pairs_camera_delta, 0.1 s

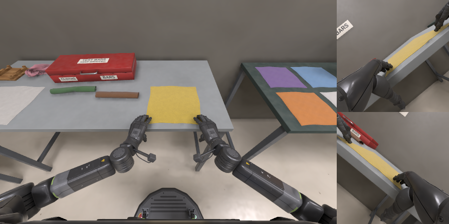R 155 89 652, -12 9 99, -18 -98 7, 96, tips 15 -12 123, 21 105 124, 4 107 125, -13 106 122, -27 100 104. L -110 89 651, 12 9 99, -17 98 -7, 96, tips 15 13 123, 21 -106 124, 4 -106 125, -13 -107 122, -28 -104 102. Base. Head 0 49. Camera 1397, 0 -64 -77

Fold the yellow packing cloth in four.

R: position x=+0 y=+3 z=+4 thumb thumb_x=+0 thumb_y=+0 thumb_z=+0 index index_x=+0 index_y=+0 index_z=+0 middle middle_x=+0 middle_y=+0 middle_z=+0 ring ring_x=+0 ring_y=+1 ring_z=+0 little little_x=-1 little_y=+3 little_z=-2 | L: position x=+0 y=+5 z=+4 rotation rx=-0.1 ry=+0.0 rz=+0.0 thumb thumb_x=+0 thumb_y=+0 thumb_z=+0 index index_x=+0 index_y=+0 index_z=+0 middle middle_x=+0 middle_y=+0 middle_z=+0 ring ring_x=+0 ring_y=+0 ring_z=+0 little little_x=+0 little_y=+0 little_z=+1 | base forward=+0 left=+0 turn_left=+0.0
